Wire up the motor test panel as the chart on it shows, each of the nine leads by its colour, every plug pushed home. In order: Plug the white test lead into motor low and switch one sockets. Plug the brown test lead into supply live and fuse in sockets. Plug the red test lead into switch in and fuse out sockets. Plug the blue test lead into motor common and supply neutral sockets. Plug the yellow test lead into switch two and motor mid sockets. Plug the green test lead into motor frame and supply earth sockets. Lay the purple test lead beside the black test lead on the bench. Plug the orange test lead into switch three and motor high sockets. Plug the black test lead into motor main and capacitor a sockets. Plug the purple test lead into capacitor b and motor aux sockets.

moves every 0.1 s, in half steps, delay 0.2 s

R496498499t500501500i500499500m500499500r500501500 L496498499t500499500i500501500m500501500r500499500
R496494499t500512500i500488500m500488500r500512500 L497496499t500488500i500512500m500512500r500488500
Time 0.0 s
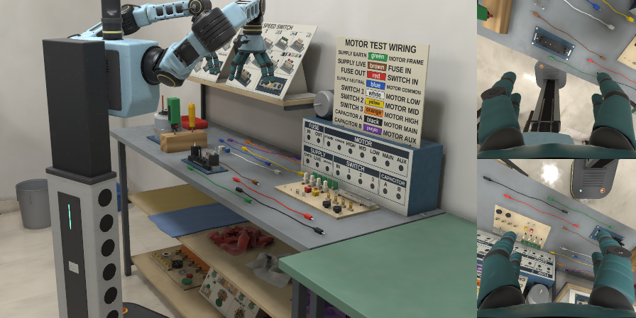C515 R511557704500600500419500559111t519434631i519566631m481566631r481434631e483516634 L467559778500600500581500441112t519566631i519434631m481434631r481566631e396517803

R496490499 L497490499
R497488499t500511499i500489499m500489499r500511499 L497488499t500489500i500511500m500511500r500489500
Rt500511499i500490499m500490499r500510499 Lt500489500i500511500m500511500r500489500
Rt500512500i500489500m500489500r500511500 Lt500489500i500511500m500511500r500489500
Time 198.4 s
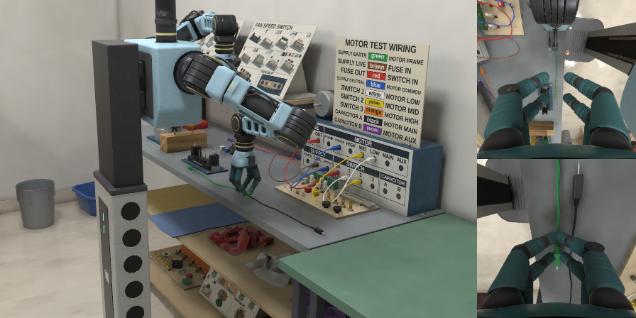C515 R506644691500600500586500550000t518496630i519506630m481512631r481491631e537578622 L489572717500600500413500450020t518519631i519482631m481482631r481518631e463521788

hold
hold
R505496485
R513492470
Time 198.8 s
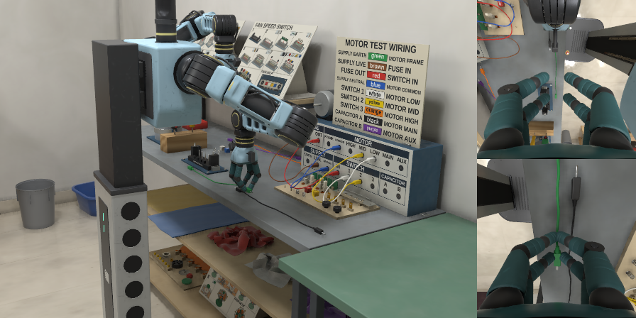C515 R506642691500600500586500550000t518496630i519506630m481512631r481491631e537578623 L489572717500600500413500450020t518519631i519482631m481482631r481518631e463521788

R524488449
R533488433 L501504496
R540492422 L503518486
R542496415e483454406 L511538473
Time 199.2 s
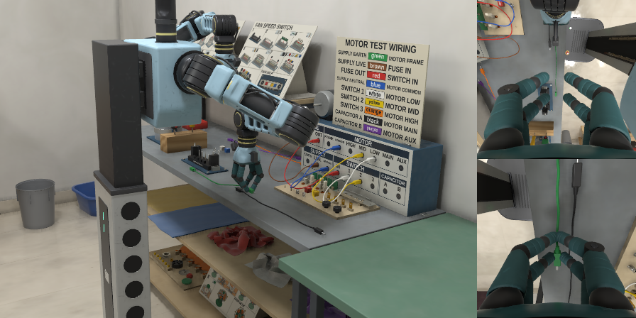C515 R508641686500600500586500550000t518496630i519506630m481512631r481491631e537576618 L489572717500600500413500450020t518519631i519482631m481482631r481518631e463521788

R543498412 L522568454
R545498412 L533596437
R545498412 L539616424
R545500412 L541626419
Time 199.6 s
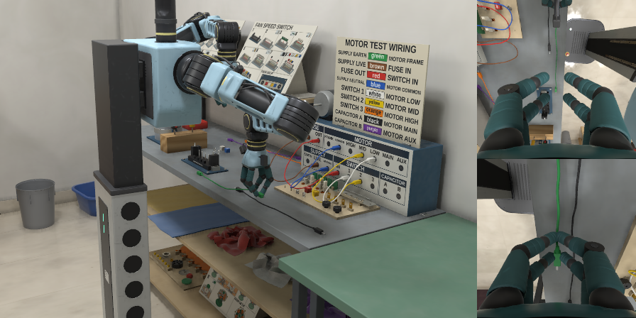C515 R515640673500600501586500550000t518496630i519506630m481512631r481491631e535569602 L492580712500600500413500450020t518519631i519482631m481482631r481518631e467523786

R543500412 L542630415
R543498412497502499500 L540630415e568558412
R543498412 L540628417e560560406
R543498412 L540622422
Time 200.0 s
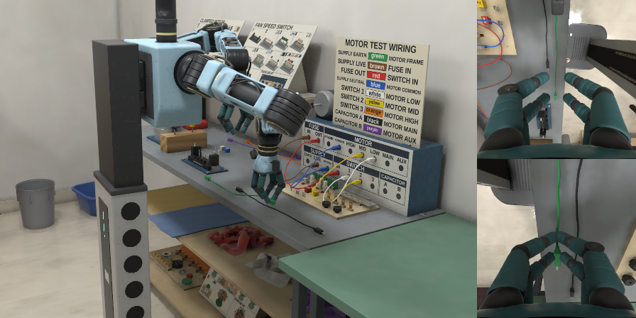C515 R523640658500600501586500550000t518496630i519506630m481512631r481491631e528561587 L499600699499600501414500450020t518519631i519482631m481482631r481518631e481530774

R543498412 L533604433
R543498414 L524582449
R542498415 L514550467
R543498414 L505526485
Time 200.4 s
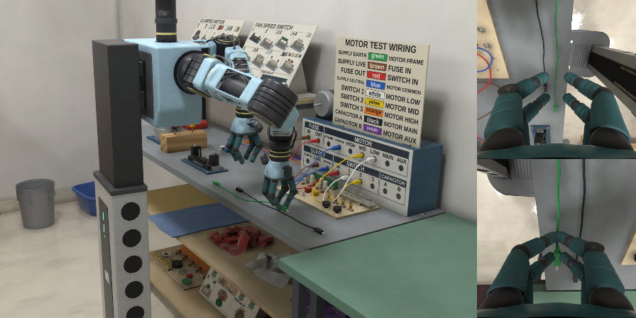C515 R531640643500600500587500550000t518496630i519506630m481512631r481491631e518554577 L506619686499600501413500450020t518519631i519482631m481482631r481518631e490540759

R543498414 L502510495
R543498412
R543500412 L498500501
R543498412
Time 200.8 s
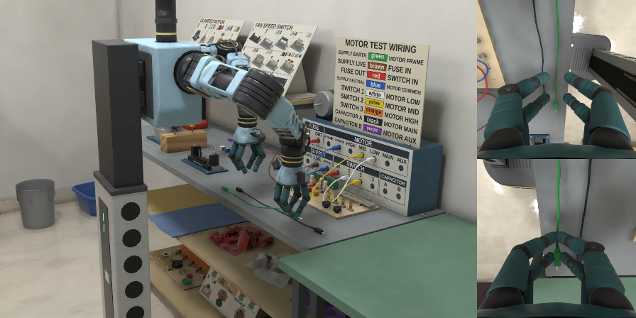C515 R538640629500600500587500550000t518496630i519506630m481512631r481491631e509548570 L508624683500600500413500450020t518519631i519482631m481482631r481518631e491545754

R542498415e470486487
R541498419e473490489
R534498430
R526498444
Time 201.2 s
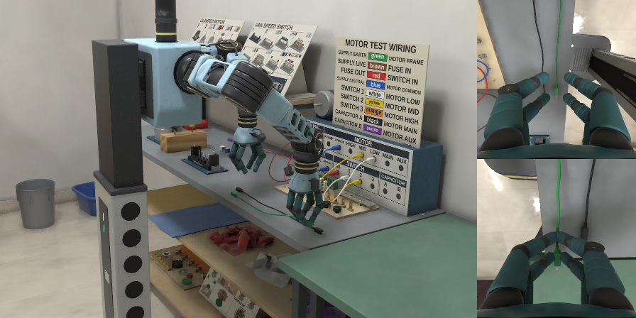C515 R545640615500600500587500550000t518496630i519506630m481512631r481491631e503543568 L508624683500600500413500450020t518519631i519482631m481482631r481518631e491545754

R516498467
hold
hold
hold
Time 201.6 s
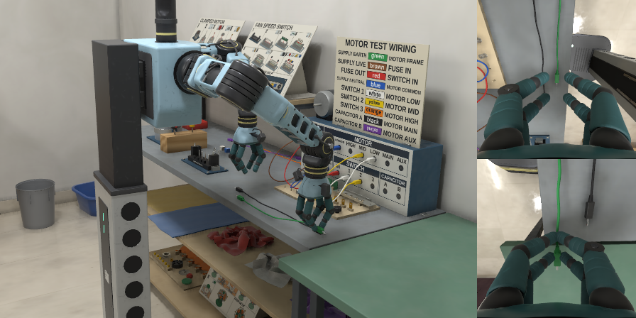C515 R550640606500600500587500550000t518496630i519506630m481512631r481491631e500542566 L508624683500600500413500450020t518519631i519482631m481482631r481518631e491545754

hold
hold
hold
R496498501
L497500503
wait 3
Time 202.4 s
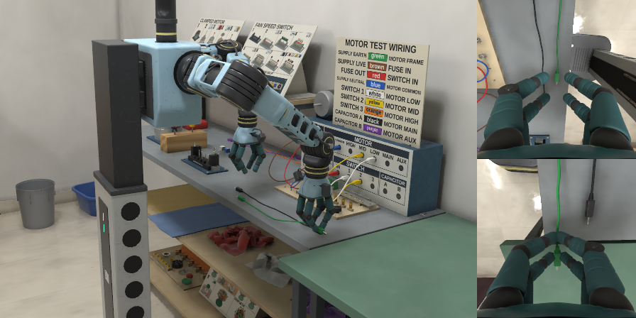C515 R550640606500600500587500550000t518496630i519506630m481512631r481491631e500542566 L508624684500600500413500450020t518519631i519482631m481482631r481518631e491545754

hold
L496518501
L495540504500502500500
L491566505500504500500
L489584506e502540487
